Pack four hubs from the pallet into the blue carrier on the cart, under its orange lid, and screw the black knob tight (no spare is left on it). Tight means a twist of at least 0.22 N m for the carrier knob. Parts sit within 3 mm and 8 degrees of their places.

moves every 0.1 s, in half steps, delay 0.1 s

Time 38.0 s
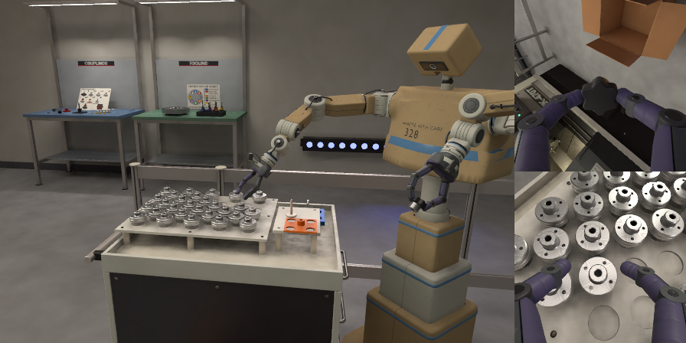C516 R484620593437572471458500591051t500462646i500530647e560545655 L607588488438571466576565497033t500525645i500475646e685518477

Rt500502500i500495499
Rt500508498i500484496
Rt500504499i500495499
Rt500512498i500488497
R504496500t500501501i500508502
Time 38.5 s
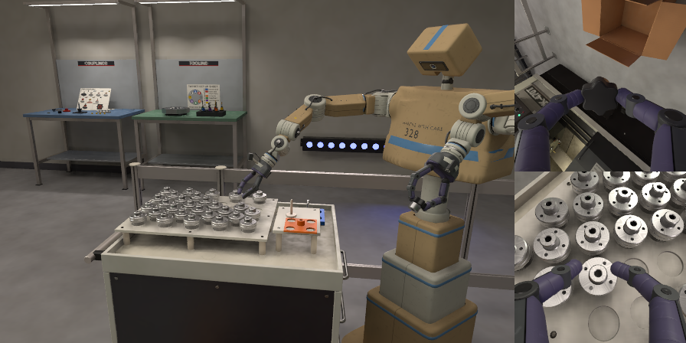C516 R484620593437572471458500591028t500474645i500519645e560545655 L607588488438571466576565497033t500525645i500475646e685518477

hold
hold
hold
Rt500499500
R502508502
R502528502502502500500
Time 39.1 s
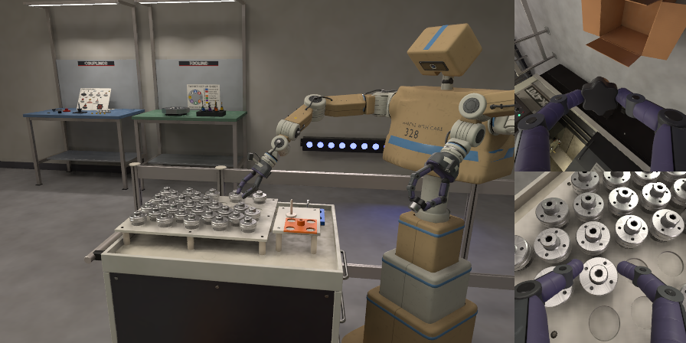C516 R484620593437572471458500591037t500473646i500527647e560546654 L607588488438571466576565497033t500525645i500475646e685518477

R502540502
R502536500500500500500
R504524502
hold
R504498502
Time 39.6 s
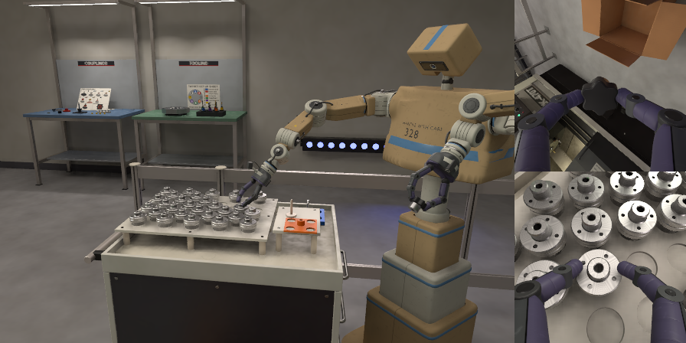C516 R484629593437572472459500591038t500472646i500527647e561551651 L607588488438571466576565497033t500525645i500475646e685518477

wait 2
Rt500505500i500495500
hold
Rt500505500i500495500
Rt500505500i500495500
Rt500505500i500495500
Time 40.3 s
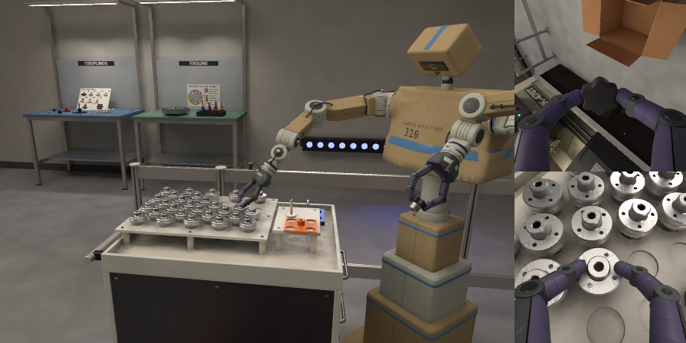C516 R484629593437572472459500591028t500477646i500522647e561551651 L607588488438571466576565497033t500525645i500475646e685518477

Rt500499500i500495500
Rt500501500i500499500
Rt500510497i500487495
Rt500520492i500475488
Rt500525488i500467482
Rt500523489
Rt500523489i500467483
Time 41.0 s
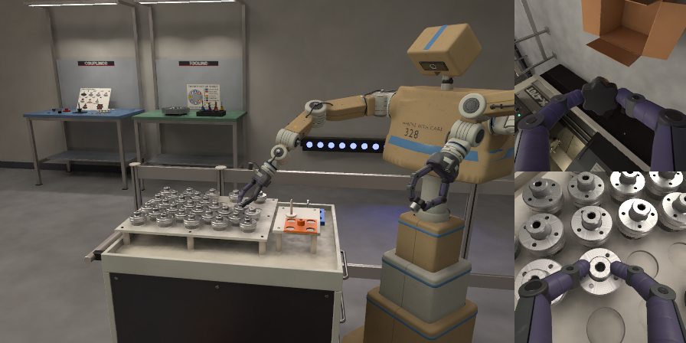C516 R484629593437572472459500591020t500482645i500518646e561551651 L607588488438571466576565497033t500525645i500475646e685518477

Rt500523490
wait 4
R504494502
hold
hold
R502474502
R506452502
R520438507
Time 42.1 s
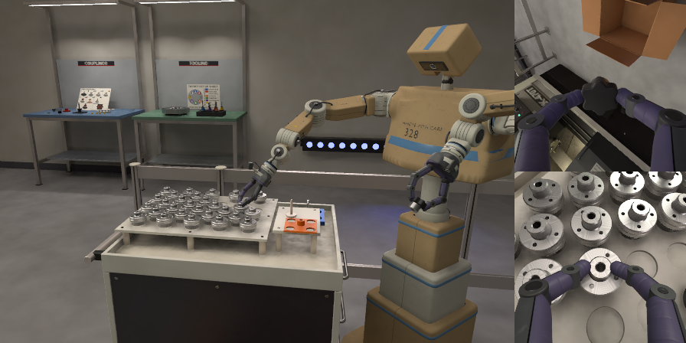C516 R484626593437572471459500591020t500482645i500518646e560548653 L607588488438571466576565497033t500525645i500475646e685518477

R539436514500498500500
R567454525
R591476534500498498500
R601492538500498498500e502480556
R603498538
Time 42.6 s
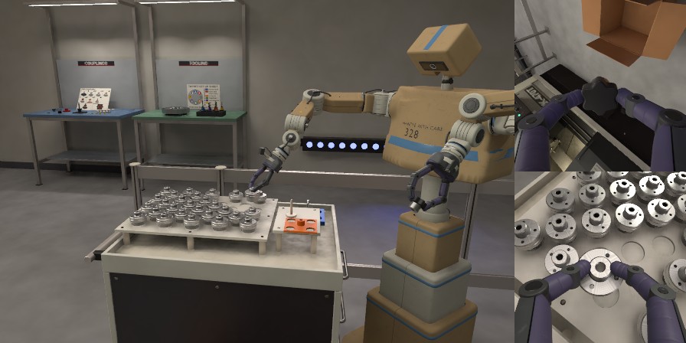C516 R500615599437572470458500591020t500482645i500518646e560539670 L607588488438571466576565497033t500525645i500475646e685518477

R605500536502496498500
R605502536
R603506536500498500500
R599514536500498500500
R593534534
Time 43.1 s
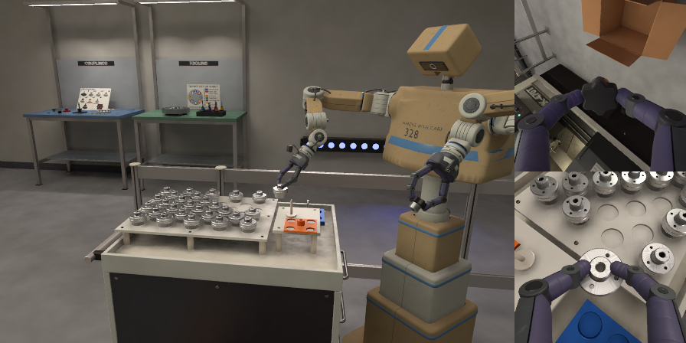C516 R527616609437571469455500590020t500482645i500518646e562539680 L607588488438571466576565497033t500525645i500475646e685518477

R583552529502498498500
R557568518e502546502
R528574509500498498500e506546510
R510562504e506540512
R504542502e508536512
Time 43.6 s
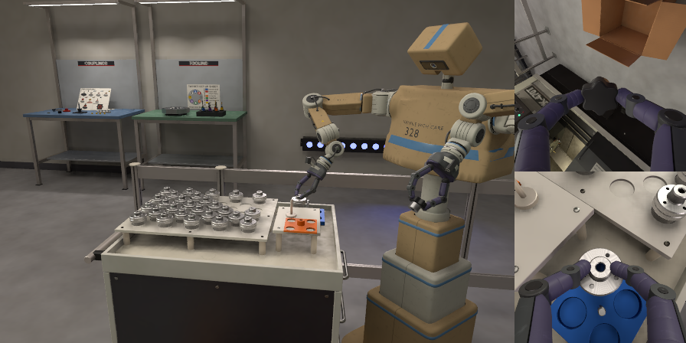C516 R542633614439573469454500589019t500482645i500518646e563550682 L607589488438571466576565497033t500525645i500475646e685518477

R504520502
hold
hold
hold
hold
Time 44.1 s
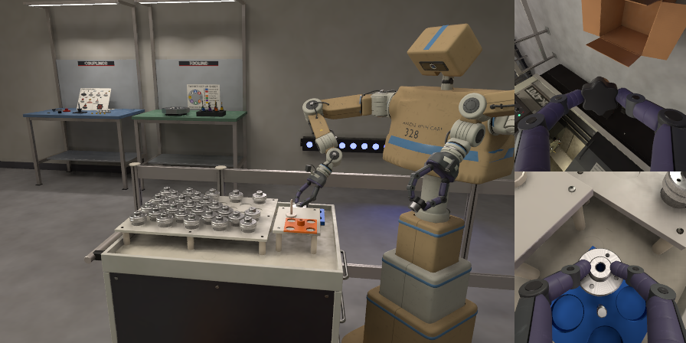C516 R542637614439572468454500589019t500482645i500518646e564552683 L607588488438571466576565497033t500525645i500475646e685518477

hold
R500498498
R500498498500500502500
R502496500
hold
hold
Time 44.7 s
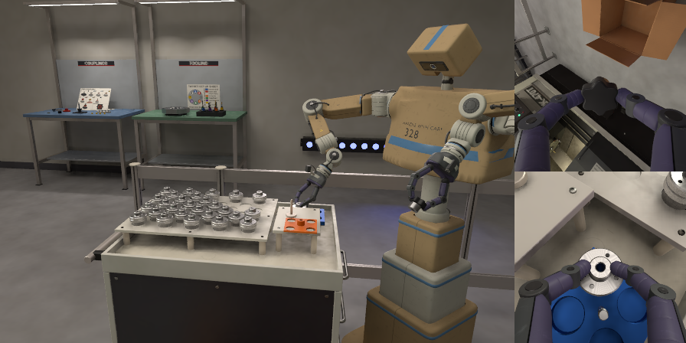C516 R542637614438572468454500589019t500482645i500518646e564553683 L607588488438571466576565497033t500525645i500475646e685518477

hold
R504500498
R504504496
R504508498
R502508500
R502506500
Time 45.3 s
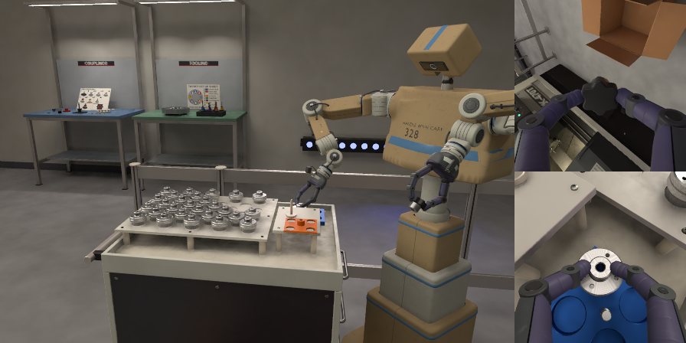C516 R542639613438572468454500589019t500482645i500518646e564554681 L607588488438571466576565497033t500525645i500475646e685518477

R504508500
R504508502
R502506502
R502506502
hold
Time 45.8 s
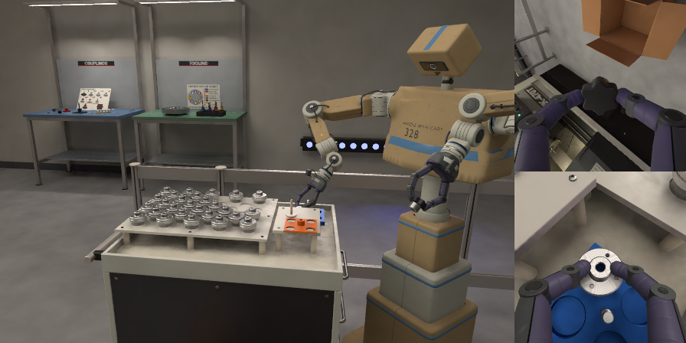C516 R542642613438572468454500589019t500482645i500518646e564555681 L607588488438571466576565497033t500525645i500475646e685518477

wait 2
Rt500515494i500477490
Rt500504499i500494499
R502494500t500499500i500501500
R502488500t500497500i500503500
R500470500500502498500t500494500i500506500
